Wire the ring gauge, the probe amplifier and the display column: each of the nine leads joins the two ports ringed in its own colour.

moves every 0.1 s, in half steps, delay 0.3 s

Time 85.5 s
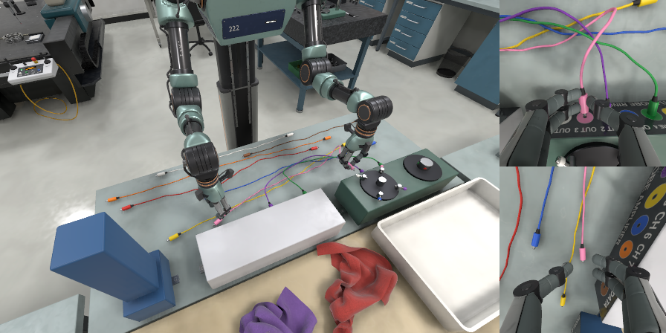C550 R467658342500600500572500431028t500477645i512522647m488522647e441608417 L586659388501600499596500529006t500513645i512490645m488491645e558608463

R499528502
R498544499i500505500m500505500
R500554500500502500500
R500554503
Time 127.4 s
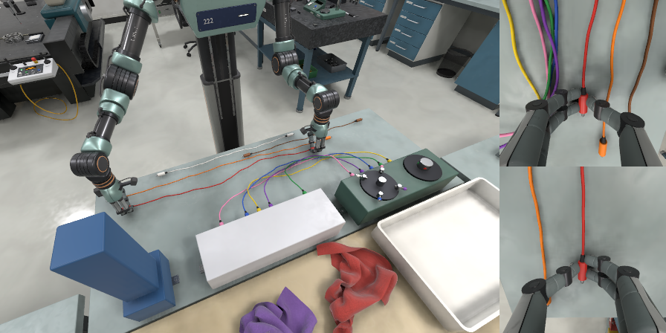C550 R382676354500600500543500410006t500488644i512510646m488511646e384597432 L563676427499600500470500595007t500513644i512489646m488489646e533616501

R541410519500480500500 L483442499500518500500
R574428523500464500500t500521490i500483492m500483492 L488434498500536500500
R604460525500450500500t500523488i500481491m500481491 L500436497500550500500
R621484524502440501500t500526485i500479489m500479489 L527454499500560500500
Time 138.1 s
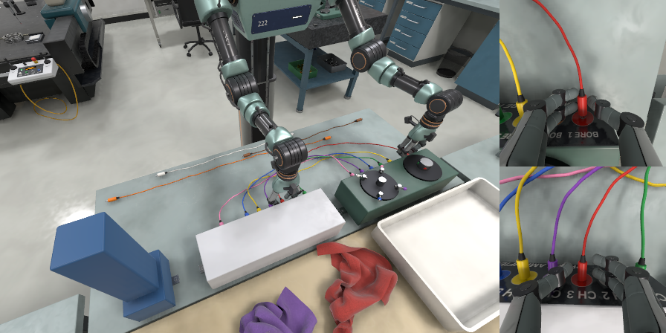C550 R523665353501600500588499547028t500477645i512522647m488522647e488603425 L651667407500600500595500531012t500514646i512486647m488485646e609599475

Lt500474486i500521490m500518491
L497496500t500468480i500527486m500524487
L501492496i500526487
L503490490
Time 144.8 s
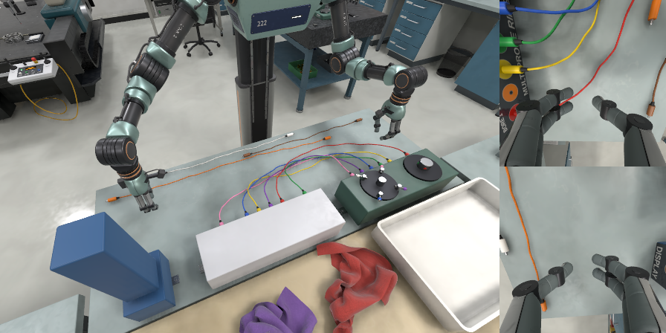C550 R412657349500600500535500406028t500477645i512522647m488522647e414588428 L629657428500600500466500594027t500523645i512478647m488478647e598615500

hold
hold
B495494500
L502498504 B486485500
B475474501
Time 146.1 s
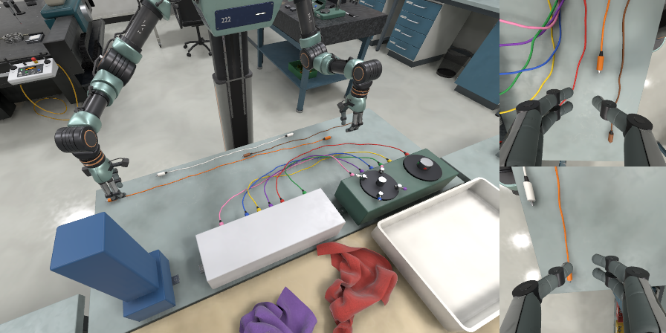C550 R378657361500600500535500406028t500477645i512522647m488522647e383588439 L594656441501600500465500594027t500523645i512478647m488478647e567615512

hold
hold
hold
hold
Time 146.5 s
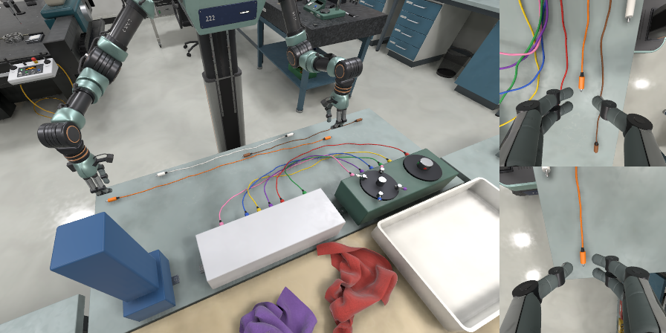C550 R367657365500600500535500406028t500477645i512522647m488522647e368588444 L583656445501600500465501594027t500523645i512478647m488478647e553615516

hold
hold
hold
hold
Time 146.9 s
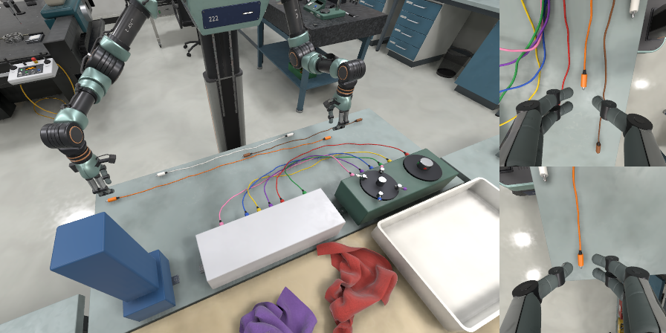C550 R369657364500600500535500406028t500477645i512522647m488522647e369588444 L585657444500600500465500594027t500523645i512478647m488478647e553615516

hold
hold
R496512502 L497514500
R490530502 L492530501
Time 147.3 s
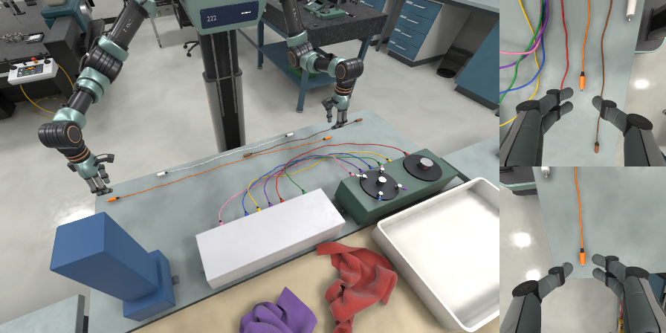C550 R368657365500600500535500406028t500477645i512522647m488522647e368588444 L584657445500600500465500594027t500523645i512478647m488478647e553615517

R490546499 L490546499
R488552495 L493556496
R491554498 L493558496
R497548500 L497552500
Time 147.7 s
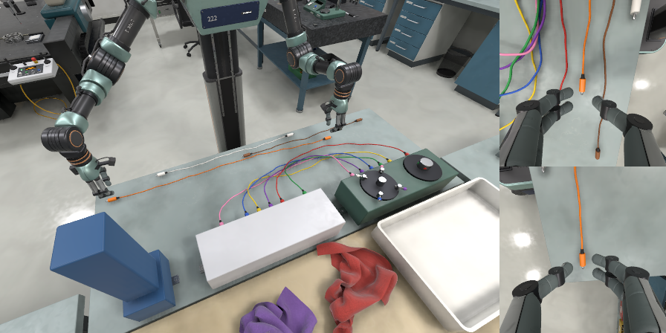C550 R367662364500600500535500406028t500477645i512522647m488522647e370589443 L583662444500600500465500594027t500523645i512478647m488478647e551615517

R499538502499502502500 L499542502499500502500
R500524503 L500528503
R499510504 L500512503
hold
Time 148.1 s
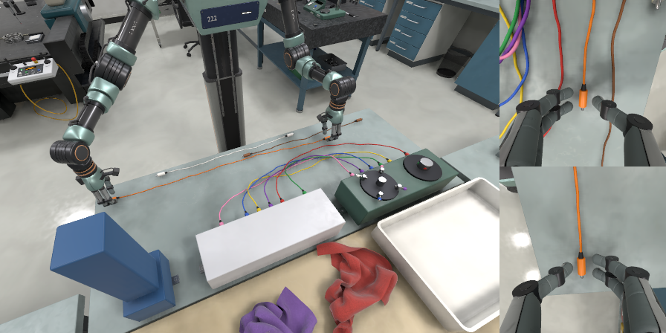C550 R365674363500600500535500406028t500477645i512522647m488522647e377592439 L581674443500600500465500594027t500523645i512478647m488478647e548616516

R502500504i500501500 Li500499500
Lt500501501
Rt500503500i500496500m500496500 Lt500497501i500504500m500504500
Rt500504500i500495500m500495500 Lt500496500i500505500m500505500
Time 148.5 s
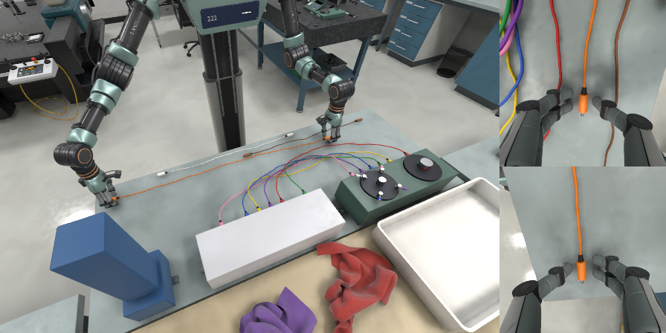C550 R365676363500600499534499406028t500477645i512522647m488522647e379592438 L581676443500600499465501594027t500522645i512478647m488478646e548616516

R502498504 Lt500495500
Rt500504500i500495500m500495500 Lt500495500i500505500m500505500
Rt500504500i500495500m500495500 L500502500500500500500t500495500i500505500m500505500
Rt500504500i500495500m500495500 Lt500495500i500505500m500505500
Rt500504500i500495500m500495500 Lt500495500i500505500m500505500
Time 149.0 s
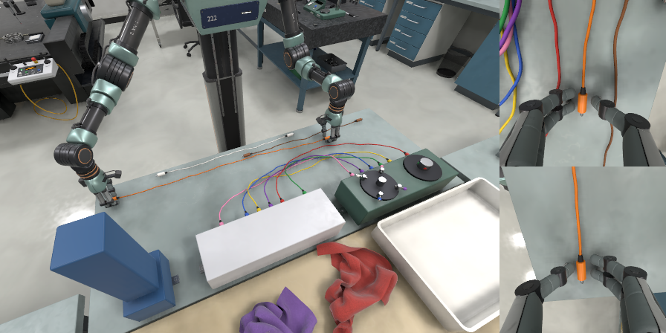C550 R365676363500600499534499406021t500480645i512518647m488518647e379592438 L581676444500600500465500594021t500520645i512482647m488482646e548616516

Rt500504500i500495500m500495500 Lt500495500i500505500m500505500
Rt500499500i500495500m500498500 Lt500499500i500505500m500505500
Rt500504498i500496498m500496498 Lt500493497i500504498m500504498
Rt500516493i500489495m500488495 Lt500482491i500512494m500512494
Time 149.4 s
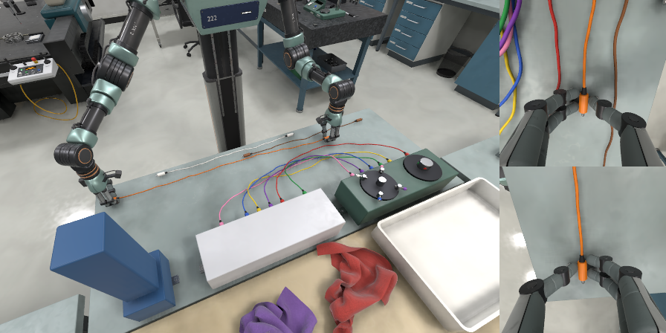C550 R365676364500600500534500406013t500484645i512513647m488514647e379592438 L581676444500600500465500594013t500517646i512487647m488487647e548616515

Rt500526487i500482491m500481491 Lt500472485i500519490m500519490
Rt500528485i500480490m500479490 Lt500471484i500521489m500520489
Ri500480490 Lm500520490
Rm500478489 Lt500473485
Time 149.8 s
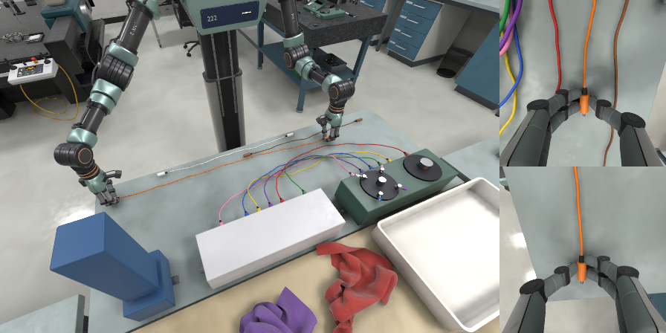C550 R365676364500600500534500406008t500486645i512510646m488511646e379592438 L581676443500600500465500594008t500515645i512490646m488490646e548616515

Ri500479489
hold
hold
hold
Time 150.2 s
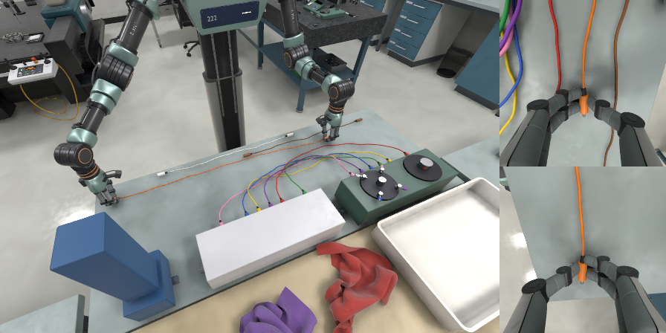C550 R365676364500600500534500406006t500488644i512509646m488511646e379592438 L581676443500600500465500594006t500514645i512491646m488491646e548616515

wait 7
R502494501
R507478504 L499494502
R515456507500496500500 L494484500500502500500
R522432511500482500500 L493470499500518500500t500476488i500518491m500518491
R529418512500464500500 L490462499500534500500t500482492i500514494m500514494
R546432510500448500500 L490462499500548500500
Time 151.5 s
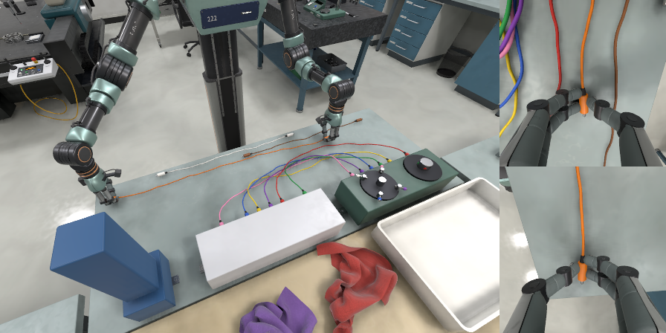C550 R366673364500600500534500406006t500488644i512509646m488511646e378592439 L581675443500600500466500594005t500513644i512491646m488491646e547616516

R563454506501440498500 L490466499500556500500
R574474502501434498500 L493468496500562500500i500514493
R575486498500434500500 L493470496502562501500
R572490498500434500500 L494472498502562501500
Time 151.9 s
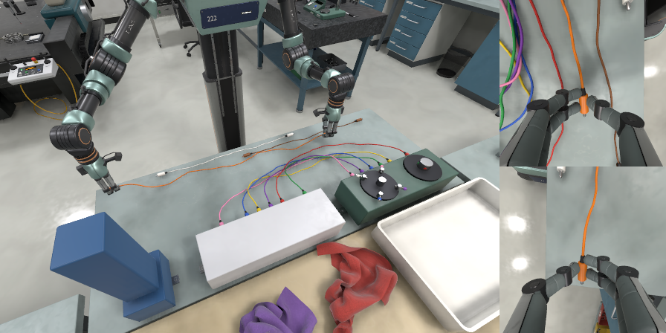C550 R374659365499600499561500421006t500488644i512509646m488511646e370590445 L578668443500600500493500600006t500513645i512491646m488491646e546616515

R569492498500432500500 L495472496499564502500
R568492500500432500500 L498472493499564502500
R567492501502436501500 L501474490500562500500
R570492501500436500500 L503478484500560500500
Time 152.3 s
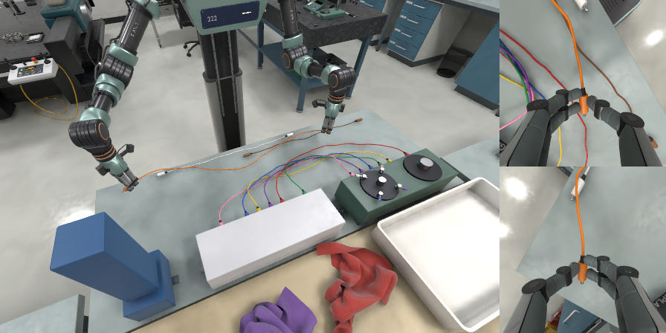C550 R388656365500600500588500453006t500488644i512509646m488511646e376595444 L577663442500600501533499595006t500513645i512491646m488491646e546616513

R574494499501434498500 L505480478500562500500
R574494499500440500500 L508484478500556500500
R574492499500444500500 L509484476500552500500
R565492500500456500500 L507488480500542500500
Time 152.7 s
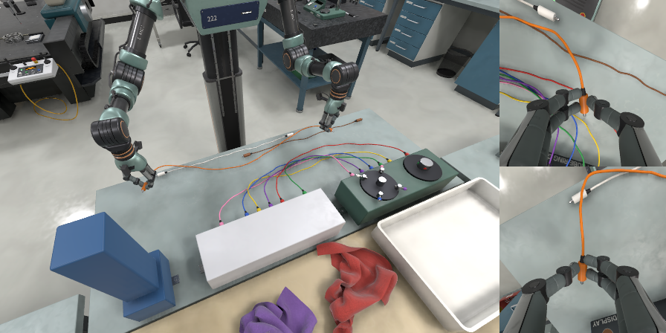C550 R405655365500600500600500508006t500488644i512509646m488511646e385600442 L577657438499600501576500565006t500513645i512491646m488491646e546615510

R548494502500470500500 L506490484500528500500
R524496502500486500500 L504494493500514500500
R506496502500496500500
R497498503
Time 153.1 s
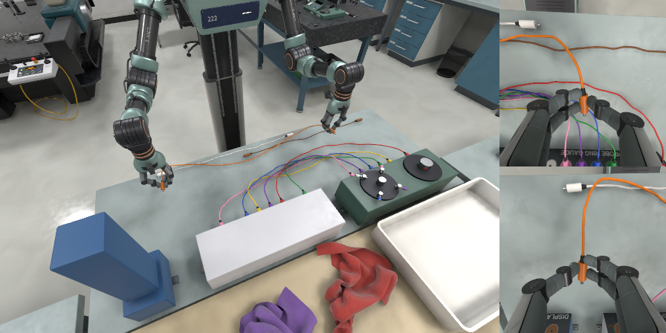C550 R419654364500600501590500544006t500488644i512509646m488511646e397604441 L579654433499600501594500535006t500513645i512491646m488491646e547613504

hold
hold
R500498503
hold
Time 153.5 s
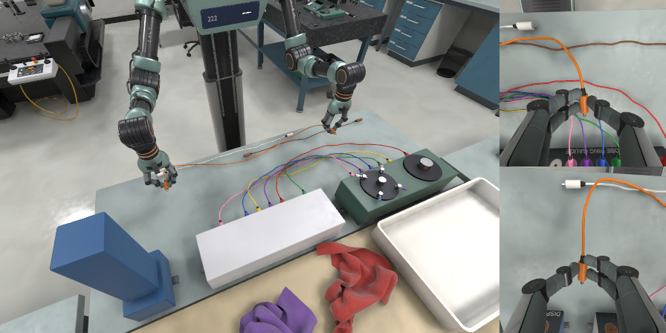C550 R421654364500600501588500548006t500488644i512509646m488511646e400604440 L579654432500600501595500531006t500513645i512491646m488491646e548612503

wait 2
B502502500
B508509500
B516520499
B524530499
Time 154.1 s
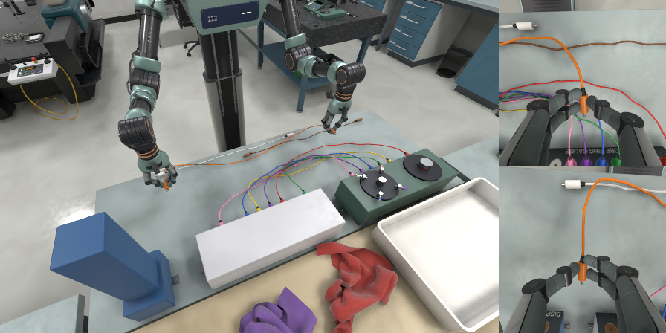C550 R421654364500600501588500547006t500488644i512509646m488511646e400604440 L579654432500600501595500531006t500513645i512491646m488491646e548612503

R513498500 B531538499
B537544499
R504498501 B539547499
B540548499
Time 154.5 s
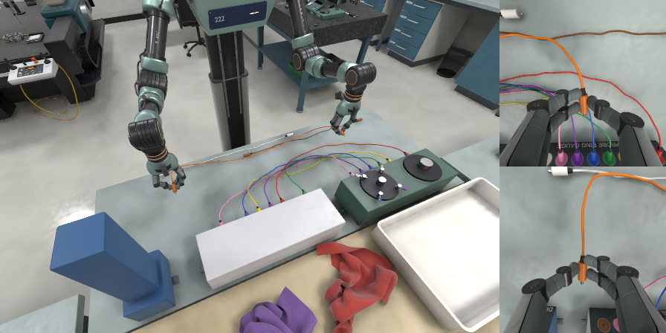C550 R432654361500600501588500547006t500488644i512509646m488511646e409604438 L590654429500600501595500531006t500513645i512491646m488491646e557612500

B537545499
B535542499
B531538500
B524530500
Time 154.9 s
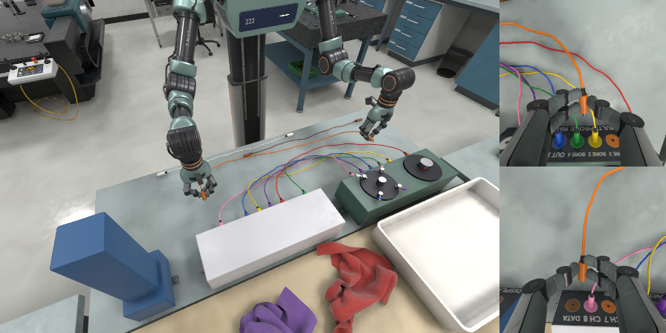C550 R458654353499600501588500547006t500488644i512509646m488511646e434604430 L617654420499600501595500531006t500513645i512491646m488491646e582612492

B516519500
L492494504498500499500 B508509499
hold
hold
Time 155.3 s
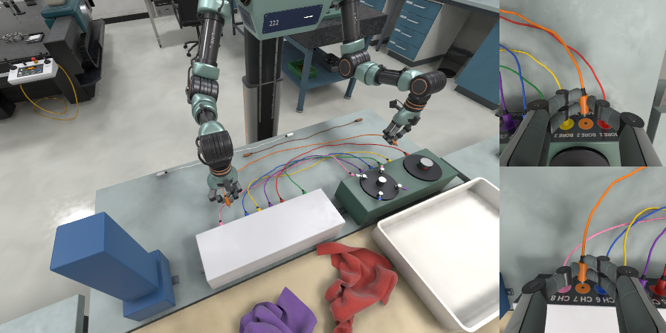C550 R477654348499600501588500547005t500488644i512509646m488511646e453604425 L636655415499600501595500531006t500513645i512491646m488491646e602612486

L495496503
hold
hold
hold
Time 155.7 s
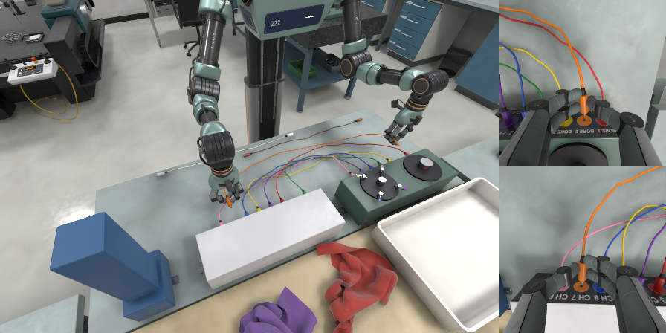C550 R476654348500600500588500547005t500488644i512509646m488511646e456604424 L635653415500600501595500531006t500513645i512491646m488491646e604612486

hold
hold
hold
hold
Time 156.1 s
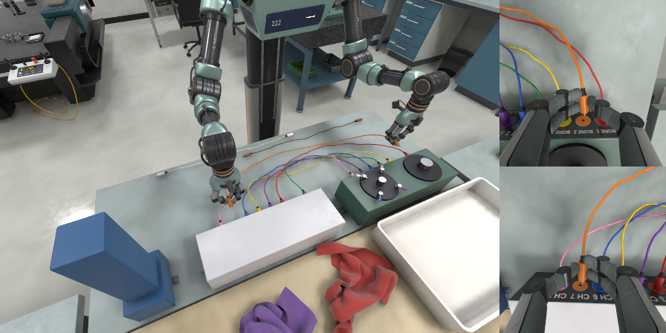C550 R478654347499600501588500547005t500488644i512509646m488511646e456604424 L636654414500600501595500531006t500513645i512491646m488491646e605612485

hold
R506508490 L506510487
R509522476 L509522474498502499500
R511536475498502499500 L510536469497504500500
